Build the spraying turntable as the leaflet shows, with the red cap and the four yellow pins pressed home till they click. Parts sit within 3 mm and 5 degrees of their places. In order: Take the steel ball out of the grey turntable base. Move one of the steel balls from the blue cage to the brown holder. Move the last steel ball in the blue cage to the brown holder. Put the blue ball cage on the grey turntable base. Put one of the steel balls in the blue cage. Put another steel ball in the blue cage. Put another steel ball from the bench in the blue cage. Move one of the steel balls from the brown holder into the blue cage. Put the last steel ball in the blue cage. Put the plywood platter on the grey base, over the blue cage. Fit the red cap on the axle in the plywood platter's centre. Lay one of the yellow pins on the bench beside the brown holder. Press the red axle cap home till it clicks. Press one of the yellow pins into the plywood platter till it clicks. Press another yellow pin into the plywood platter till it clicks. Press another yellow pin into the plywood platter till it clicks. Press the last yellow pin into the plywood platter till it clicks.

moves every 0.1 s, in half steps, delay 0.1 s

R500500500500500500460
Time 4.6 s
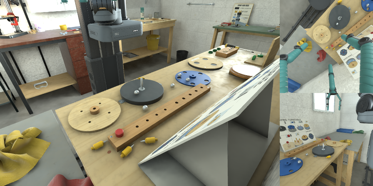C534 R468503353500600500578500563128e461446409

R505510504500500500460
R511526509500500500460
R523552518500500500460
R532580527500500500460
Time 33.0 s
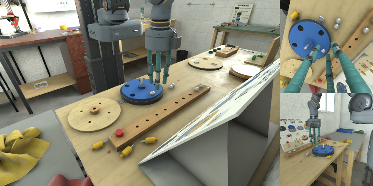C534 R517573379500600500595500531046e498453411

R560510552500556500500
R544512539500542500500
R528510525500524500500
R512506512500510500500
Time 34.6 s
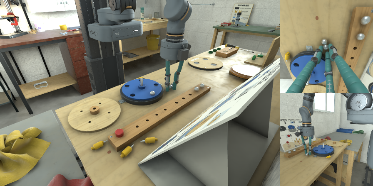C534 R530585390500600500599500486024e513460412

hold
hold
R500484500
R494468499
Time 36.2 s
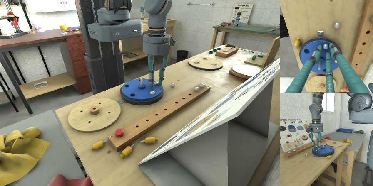C534 R514580390500600500599500486033e500453411

hold
hold
hold
R500484500
R504470500500500500513
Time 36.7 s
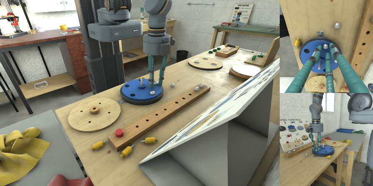C534 R514580390500600500599500487033e500453411

R524466506
R549472513
R576486520500500500500
R590502524
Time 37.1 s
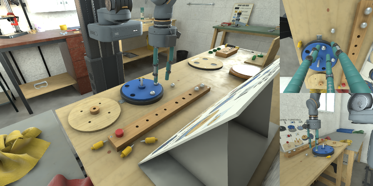C534 R521573392500600500599500487046e501450417

R574510521
R546510514
R520506504
hold
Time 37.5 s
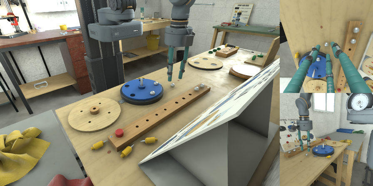C534 R535575396499600500599501487046e511453420

hold
hold
R497514501500500500490
R497528501
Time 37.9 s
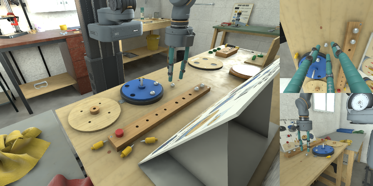C534 R535575396500600500599500487046e512453420

R500538500
R500542500
R500534500498502499500
R500520500498502499475
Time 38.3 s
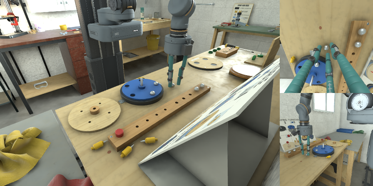C534 R535584396500600500599500487036e515458417

R499508502
R500502500500498500500
hold
hold
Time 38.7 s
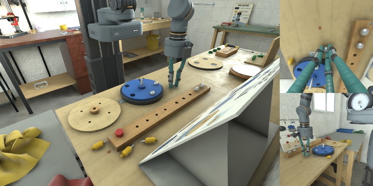C534 R535585396500600500599500487019e516459416

hold
R497486501
R495472502
R476460505
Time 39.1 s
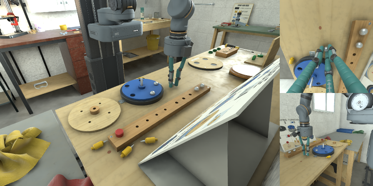C534 R534584396500600500599500487018e516459416

R452452510
R424456515
R404466520
R395480522
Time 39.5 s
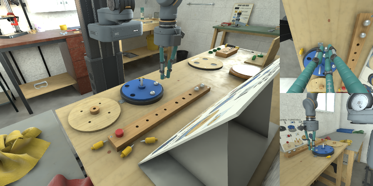C534 R522574399501600499599499487018e506450420

R395492520
R412508516
R435522513
R466530509
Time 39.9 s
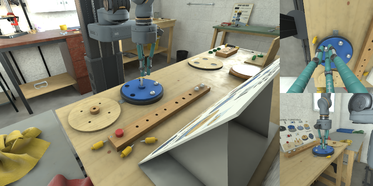C534 R501574403501600499599499487018e492444421

R489532504
R500524500500502500500
R501516498500502500510
R500506500500500500509
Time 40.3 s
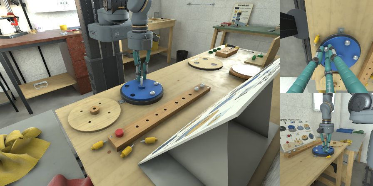C534 R499580403500600500599500486019e492448415

R500502500
hold
hold
hold
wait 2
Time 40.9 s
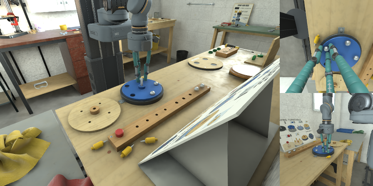C534 R498580403500600500599500486028e493449414

R500484500
R505468498500502500518
R526460490
R553462477e505488528
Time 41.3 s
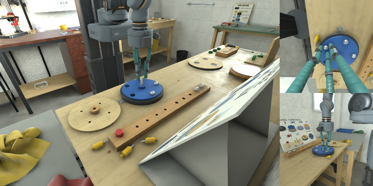C534 R499576403500600500599500485029e491446417

R581470463
R599478453
R608486451
R612492453
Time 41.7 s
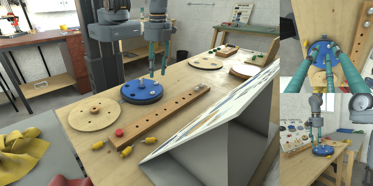C534 R518569394500600500599500485046e496446421

R610498452
R608500451498500499500
R606504452
R600506456
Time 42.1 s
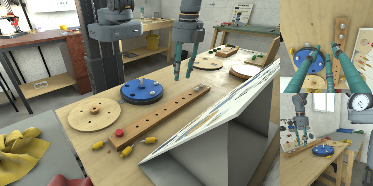C534 R542569384499600501599501485046e511455417

R573510466
R544510478
R520506489
hold
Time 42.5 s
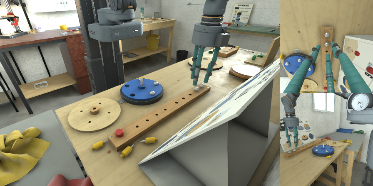C534 R556571379499600501599501486046e521466414

hold
hold
R501496498499498497500
R502496501
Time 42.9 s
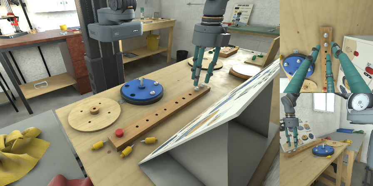C534 R556571378500600500599500486046e521466413

R501498503500498500500
hold
hold
hold
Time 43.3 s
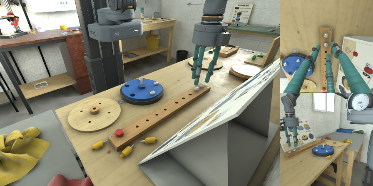C534 R556570379500600500599500487046e521465414

R499512502500500500490
R498526504
R499538502
R500542500
